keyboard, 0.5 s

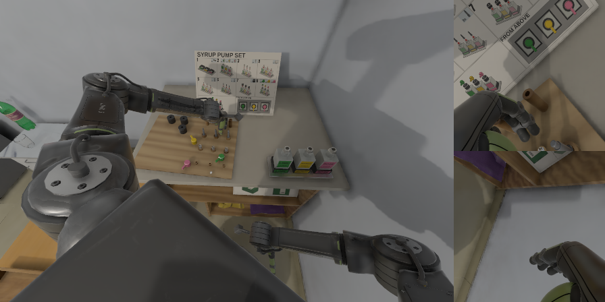R 196 737 51, 23 75 -62, 59 40 70, 96, tips 15 -12 123, 21 106 124, 4 106 125, -13 107 122, -28 104 102. L -22 583 560, 1 100 -1, -20 -1 -98, 23, tips 15 -29 124, 24 -67 125, 7 -67 125, -10 -40 66, -22 -39 59. Base. Head 37 53. Camera 1423, 0 80 60, 100 0 0

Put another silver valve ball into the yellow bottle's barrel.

L> a1 f9 s2 x2 ring 0 -1 0 little 0 0 1
